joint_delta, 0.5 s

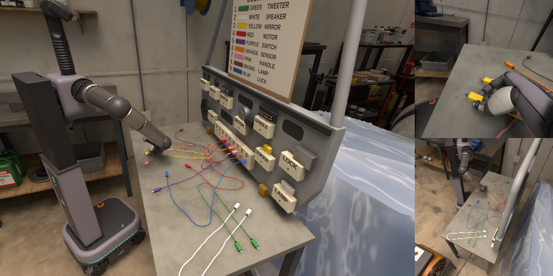R joints 54 101 75 100 -22 -53 -74, 238 -319 13, -37 51 -78, 82 57 -2, 3, tips 13 28 104, 14 49 105, 5 37 61, -8 34 54. Torso joints 808. Base. Camera -355 -1199 673, 69 54 -48, 63 -78 3

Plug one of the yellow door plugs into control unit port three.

R509551540546464477556497t502519493i503482492m500500495r500500496 B500500500
